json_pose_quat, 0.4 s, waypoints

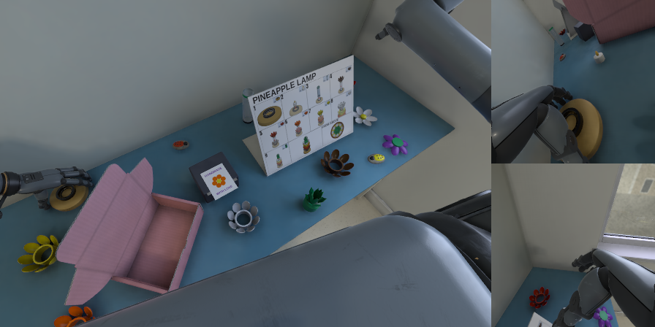R 550 -591 362, 52 0 -85, 0 -100 0, 96, tips 17 -13 122, 29 106 123, 6 107 125, -18 107 121. L 566 430 12, 1 0 -100, -37 93 0, 96, tips 17 21 117, 30 -114 119, 6 -115 120, -19 -115 116. Base. Head -18 59. Camera 114 -21 692, 48 -16 -86, -32 -95 0
{"right": {"position": [0.550, -0.591, 0.362], "rotation": [0.000, -0.963, 0.000, -0.270], "gripper": 0.096, "thumb": [0.017, -0.013, 0.122], "index": [0.029, 0.106, 0.123], "middle": [0.006, 0.107, 0.125], "ring": [-0.018, 0.107, 0.121]}, "left": {"position": [0.566, 0.430, 0.012], "rotation": [0.004, -0.188, 0.982, -0.001], "gripper": 0.096, "thumb": [0.017, 0.021, 0.117], "index": [0.030, -0.114, 0.119], "middle": [0.006, -0.115, 0.120], "ring": [-0.019, -0.115, 0.116]}, "base": [0.000, 0.000, 0.000], "head": [-0.322, 1.037]}

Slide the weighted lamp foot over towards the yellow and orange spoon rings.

{"right": {"position": [0.550, -0.592, 0.363], "rotation": [0.001, -0.963, -0.003, -0.271], "index": [0.029, 0.106, 0.124]}, "left": {"position": [0.566, 0.430, 0.010], "thumb": [0.016, 0.022, 0.117], "index": [0.030, -0.115, 0.119], "ring": [-0.019, -0.116, 0.116]}}
